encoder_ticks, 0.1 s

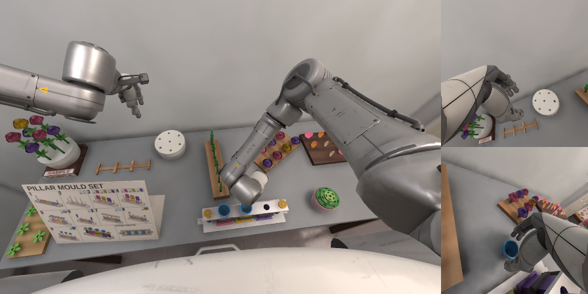R joints 78 21 -128 108 -135 80 -8, 408 -174 46, 0 0 -100, 71 -71 0, 58, tips 12 13 135, 26 88 136, 7 88 135, -11 44 71. L joints 104 69 -118 136 44 -64 114, 584 211 382, 0 0 -100, -98 -17 0, 40, tips 14 -23 134, 25 -79 136, 6 -79 135, -11 -43 71. Torso joints 918. Base. Head -6 55. Camera 128 -6 785, 56 -6 -82, -11 -99 0
2939,2285,590,3279,513,2961,1957,58,12,13,135,26,88,136,7,88,135,-11,44,71,3229,2831,710,3590,2549,1319,3345,40,14,-23,134,25,-79,136,6,-79,135,-11,-43,71,918,0,0,2048,1979,2677

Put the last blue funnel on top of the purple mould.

2926,2279,587,3263,505,2957,1956,58,12,14,135,26,88,136,7,88,135,-11,44,70,3229,2831,710,3591,2549,1319,3346,40,14,-23,134,25,-79,136,6,-79,135,-11,-43,71,918,0,0,2048,1979,2677
